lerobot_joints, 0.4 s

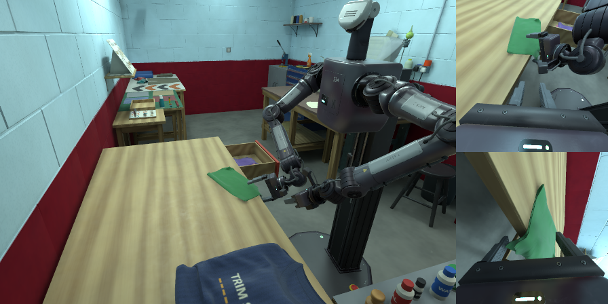R joints 52 1 -119 79 -16 -98 55, 439 21 795, 85 -29 -43, 41 -14 90, 98. L joints 53 90 -107 122 -4 13 42, 340 209 875, 36 -70 -62, -89 -45 0, 30. Torso joints 781. Base. Camera 686 994 1463, -11 -90 -42, -99 12 0
{"right_j1.pos": 51.8, "right_j2.pos": 1.2, "right_j3.pos": -118.6, "right_j4.pos": 79.2, "right_j5.pos": -15.8, "right_j6.pos": -98.5, "right_j7.pos": 54.7, "right_grip.pos": 90, "left_j1.pos": 52.9, "left_j2.pos": 90.0, "left_j3.pos": -107.0, "left_j4.pos": 121.7, "left_j5.pos": -4.2, "left_j6.pos": 12.7, "left_j7.pos": 42.5, "left_grip.pos": 27, "t1.pos": 781.1, "forward.pos": 0.0, "left.pos": 0.0, "turn_left.pos": 0.0}

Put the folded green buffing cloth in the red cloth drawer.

{"right_j1.pos": 52.2, "right_j2.pos": 1.8, "right_j3.pos": -117.7, "right_j4.pos": 80.0, "right_j5.pos": -16.0, "right_j6.pos": -98.5, "right_j7.pos": 54.0, "right_grip.pos": 70, "left_j1.pos": 52.9, "left_j2.pos": 90.0, "left_j3.pos": -107.0, "left_j4.pos": 121.7, "left_j5.pos": -4.2, "left_j6.pos": 12.7, "left_j7.pos": 42.4, "left_grip.pos": 27, "t1.pos": 781.1, "forward.pos": 0.0, "left.pos": -0.2, "turn_left.pos": 0.0}
